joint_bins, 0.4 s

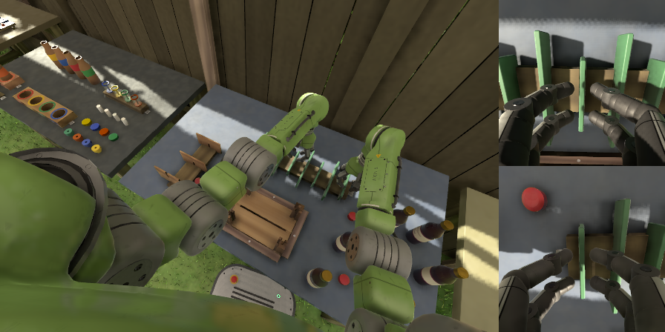R joints 2 2 56 41 137 123 56, 556 -216 80, 0 0 -100, 19 98 0, 18, tips 18 -17 147, 18 17 147, -18 17 146, -18 -17 147. L joints -21 39 29 19 33 -105 132, 625 -5 81, 0 0 -100, -20 -98 0, 17, tips 18 16 146, 18 -17 147, -18 -17 147, -18 17 147. Torso joints 762. Base. Camera 100 20 793, 49 17 -85, 32 -95 0

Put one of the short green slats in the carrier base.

128 128 128 128 128 128 128 37 128 128 128 128 128 128 128 128 128 128 128 128 128 125 127 129 126 132 126 35 128 128 128 128 128 128 128 128 128 128 128 128 128 128 128 128
